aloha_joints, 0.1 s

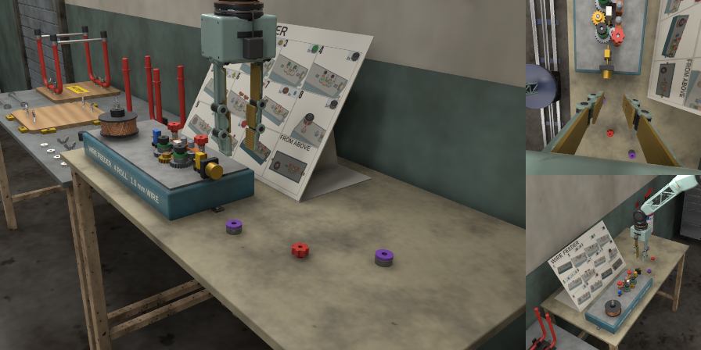R joints -9 43 92 0 45 104, 859 139 989, -1 0 -100, 100 -9 -1, 48. Torso joints 157. Base. Camera 309 -643 1308, 57 73 -38, 79 -61 1
[-0.164, 0.754, 1.603, 0.008, 0.790, 1.817, 0.27, 0.157, 0.000, 0.000, 0.000]

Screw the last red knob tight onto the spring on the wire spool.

[-0.133, 0.758, 1.627, -0.001, 0.754, 1.629, 0.27, 0.157, 0.000, 0.000, 0.000]
